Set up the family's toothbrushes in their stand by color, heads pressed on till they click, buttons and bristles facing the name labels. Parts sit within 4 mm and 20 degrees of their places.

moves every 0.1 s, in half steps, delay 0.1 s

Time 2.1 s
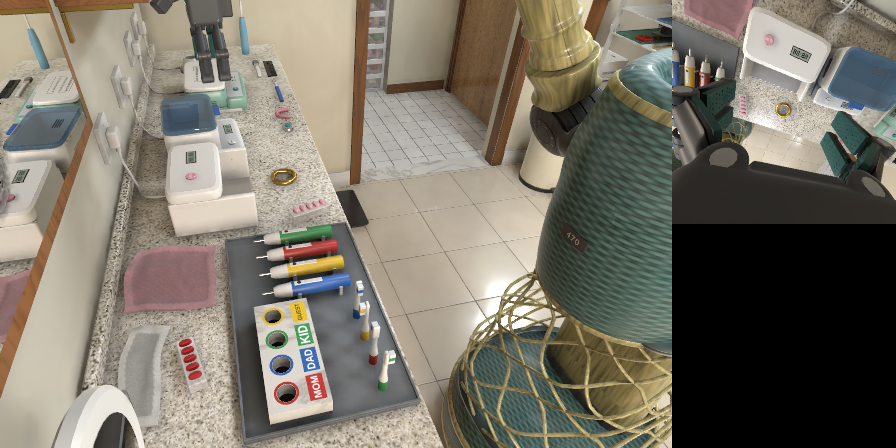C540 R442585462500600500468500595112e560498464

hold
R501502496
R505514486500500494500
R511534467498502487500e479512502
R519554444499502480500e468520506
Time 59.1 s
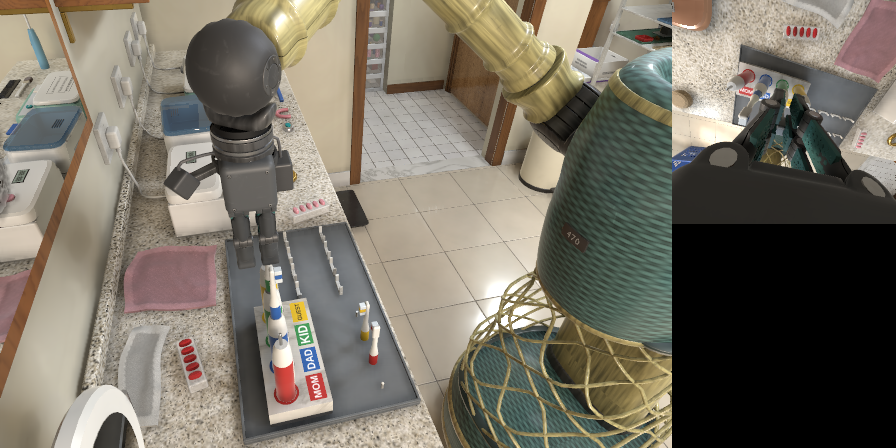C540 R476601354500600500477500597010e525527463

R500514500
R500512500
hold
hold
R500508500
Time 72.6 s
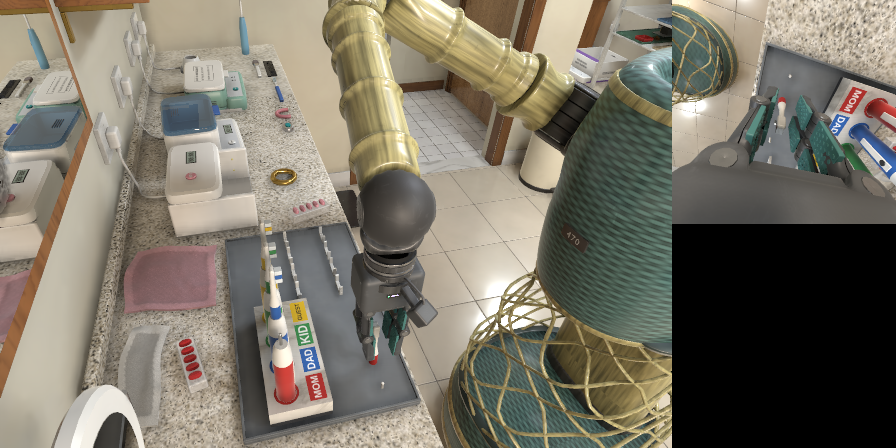C540 R518638349500600500403500476026e511547465

R500500500500500500474
hold
hold
hold
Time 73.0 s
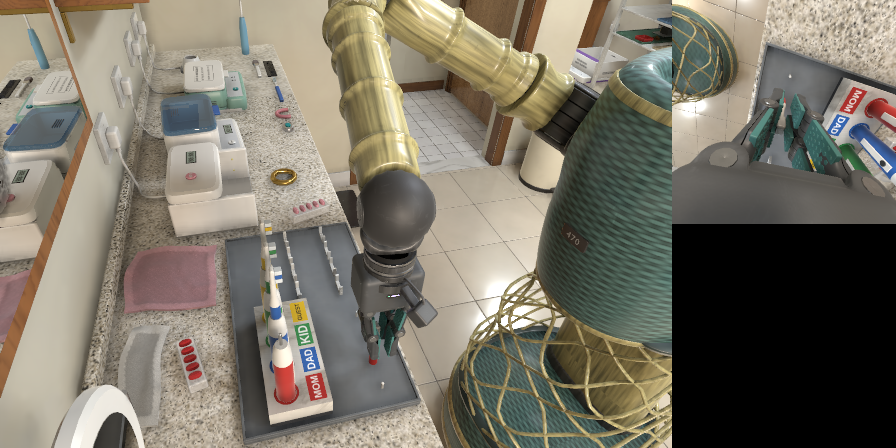C540 R518638349500600500403500476010e511547465

hold
hold
R500482500
R500458500500502500500
R497432497500512500500e517470508
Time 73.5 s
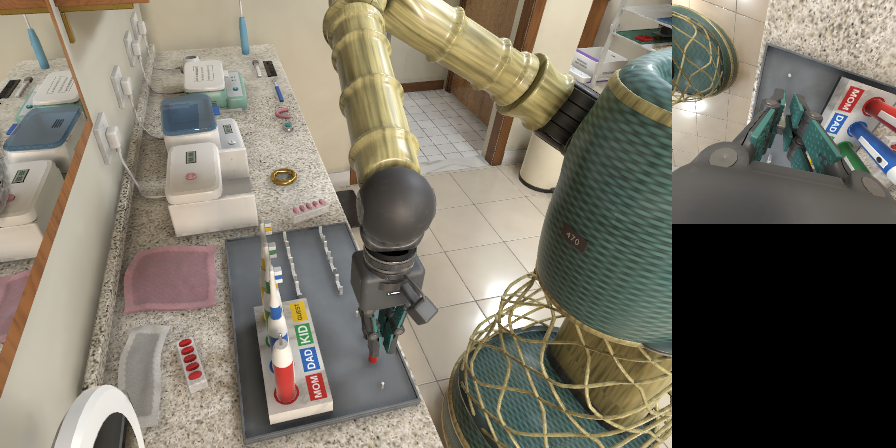C540 R517635349500600499403500477010e511546465

R491416495501526501500e523462505
R483404490500550500500e533450500
R474400487500570500500e541442491
R464404481500578500500e543442482
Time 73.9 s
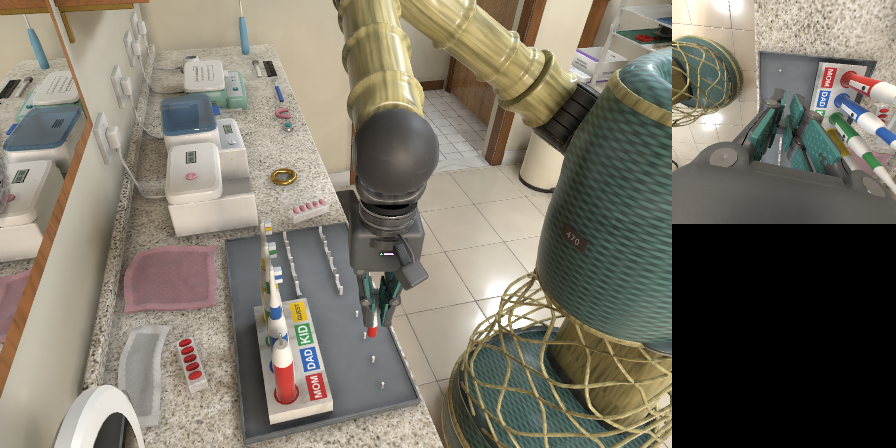C540 R515616348500600499400500505010e517538467

R455414475499580501500e541448473
R443426470500580503500e535458461
R435434465501580501500e532468450
R426444460500580500500e527478441
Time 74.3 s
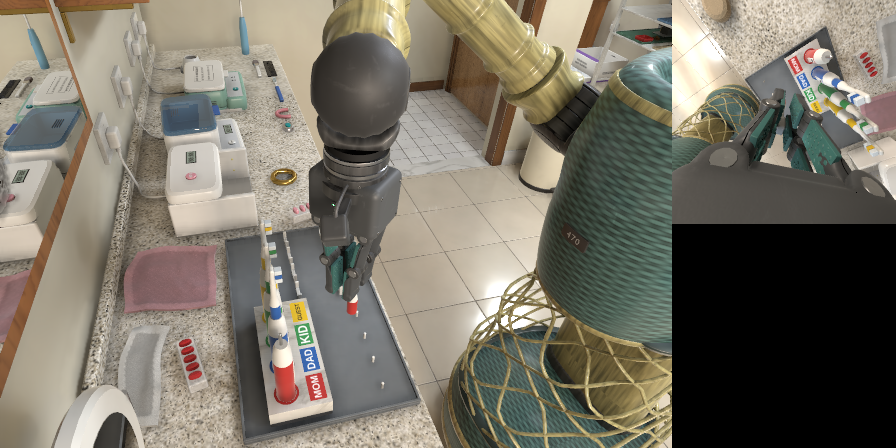C540 R504598342500600500421500561010e525527461

R423452460499578501500e524486438
R425468467500566503500e514496443
R432486474500552503500e505506450
R452506484499536501500
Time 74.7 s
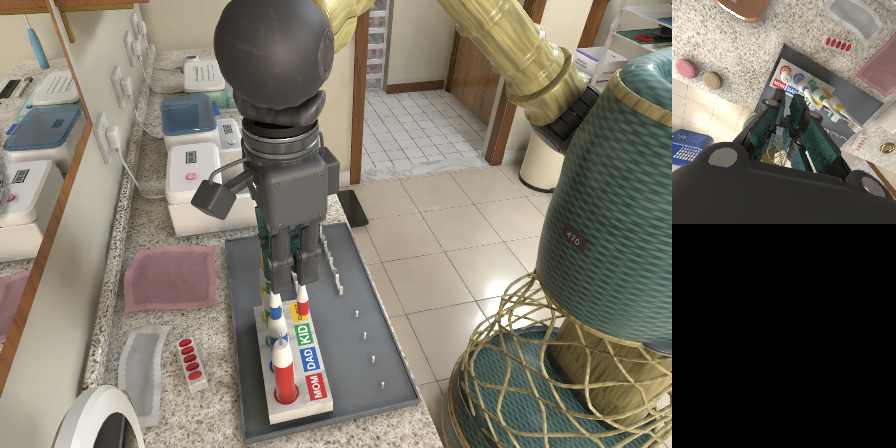C540 R487589334501600501463500593010e530524448

R474520493499520501500
R490518499500508503500
R499512499
hold
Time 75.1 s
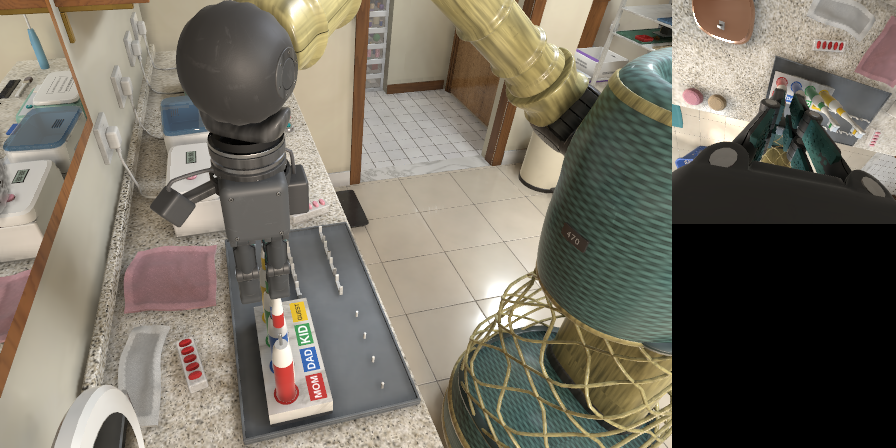C540 R482592332500600500477500597010e530526443

hold
hold
R500500500
R500504500
R500510500
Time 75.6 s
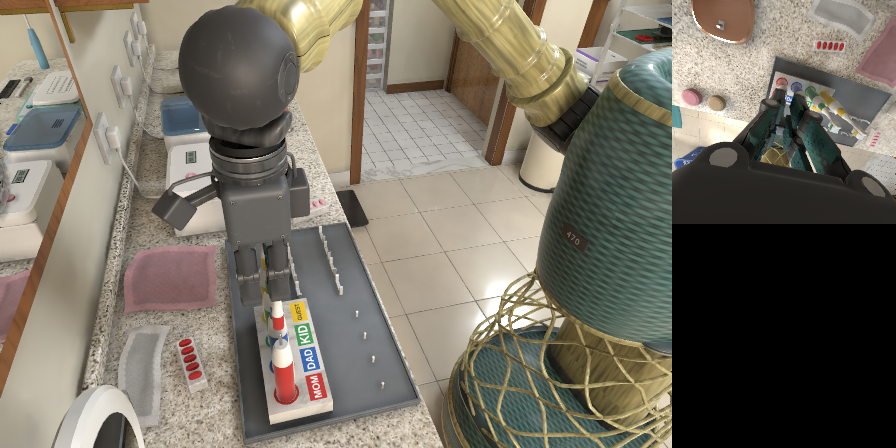C540 R482593332500600500477499597010e530526443

R501512499
R501510499
R501510499
R500512500
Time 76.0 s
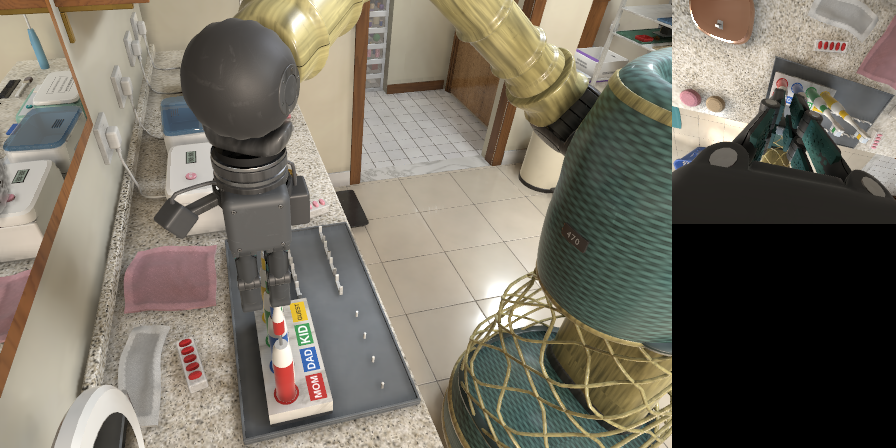C540 R482595332500600500477499597010e529526443

R500512500
R500510500
R501510499
R501512499
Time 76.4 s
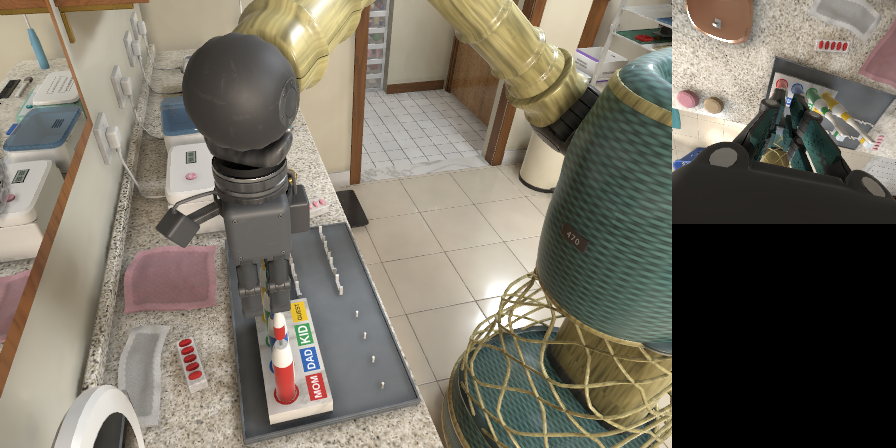C540 R482597332500600500477499597010e529527442

R500512500
R500512500e492510506
R500512500e492510506
R500512500e496504502
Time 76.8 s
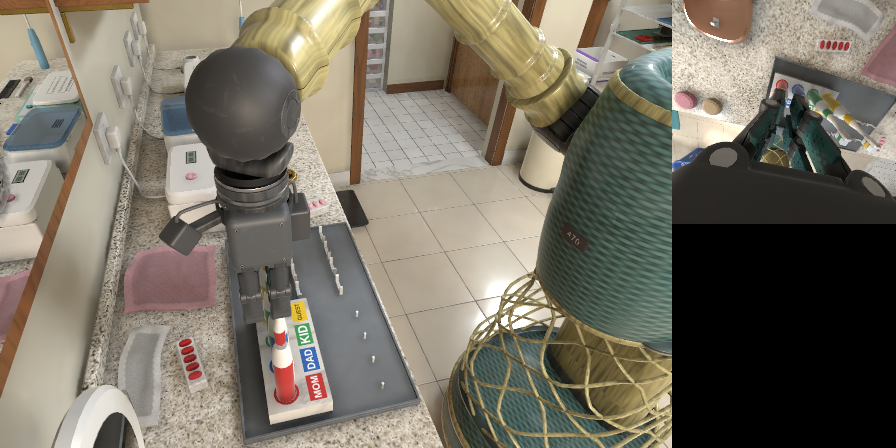C540 R482600332499600500476499597010e528528443

R500512500
R500516500
R500518500
R500518500
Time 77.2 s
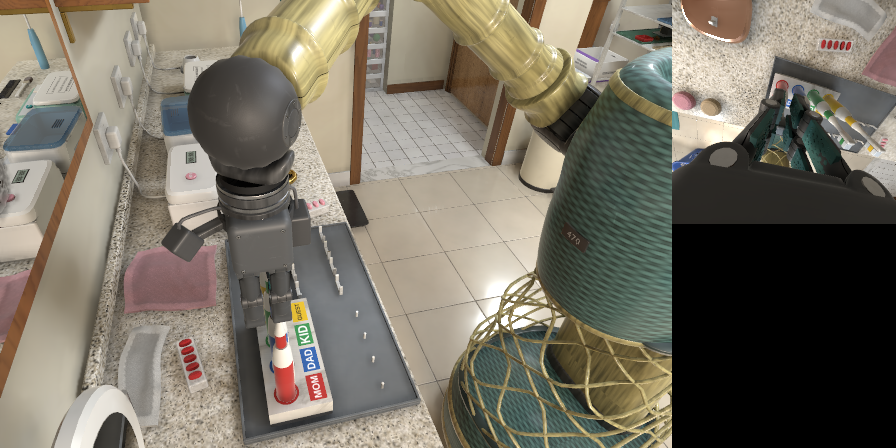C540 R482602332500600500476499597010e527528443

R500518500500500500500
hold
hold
R499510499
R500502497500500500516
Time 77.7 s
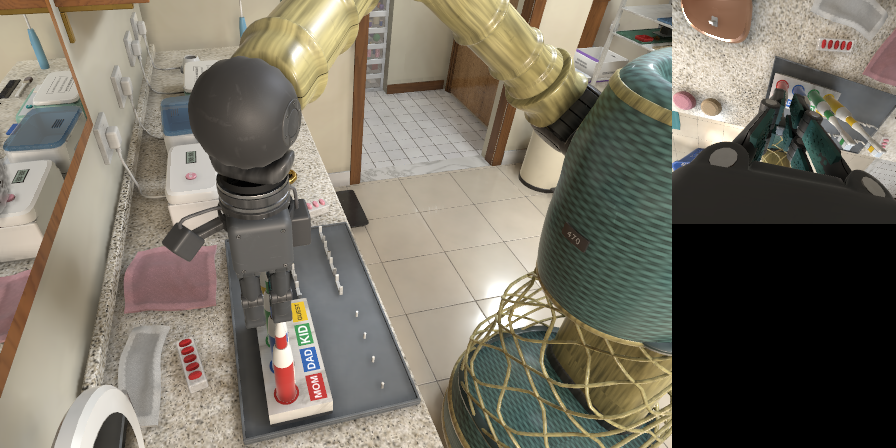C540 R482602332500600500477500597010e527528443

hold
R500500500
hold
hold
